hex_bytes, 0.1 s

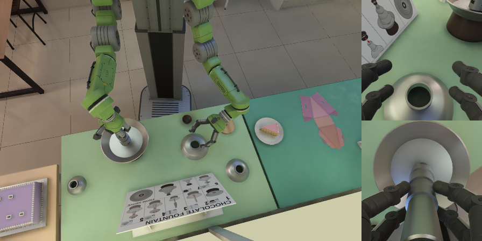R -245 812 305, 0 100 0, -90 0 44, 26, tips 19 -21 146, 18 21 146, -18 20 147, -18 -21 147. L 110 927 316, -72 50 -47, -55 0 84, 75, tips 19 46 147, 18 -45 147, -18 -46 147, -18 46 147. Base. Camera 1820, 2 92 40, 100 -3 0

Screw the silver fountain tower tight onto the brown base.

800804800800800800D8F80080C8008007F38008007EE7FF800810800800800800800800800672800800800800800800800800800800800800800800800
